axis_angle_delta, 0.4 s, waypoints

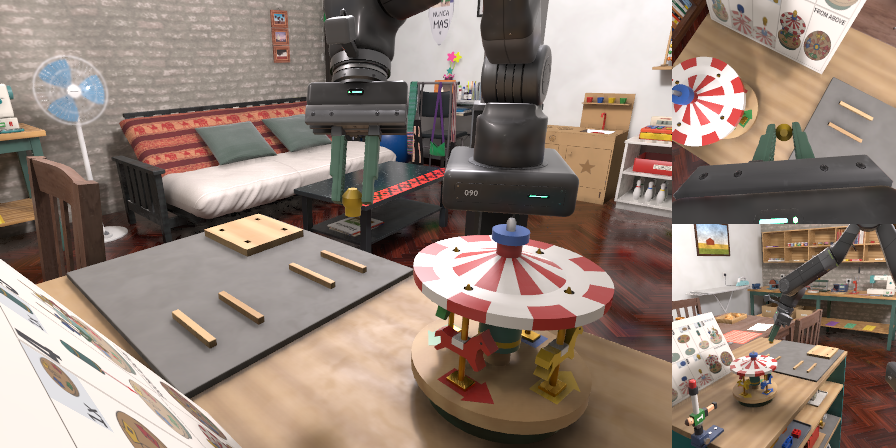R 638 -198 189, 44 4 -90, 10 -100 0, 23. Base. Camera 1096 -72 325, -89 -29 -34, -30 95 -3

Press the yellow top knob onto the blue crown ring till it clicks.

position: 3.8 11.4 4.5; rotation: 0.03 0.00 1.00 12.5; gripper: 0.0
base: 0.0 0.0 0.0
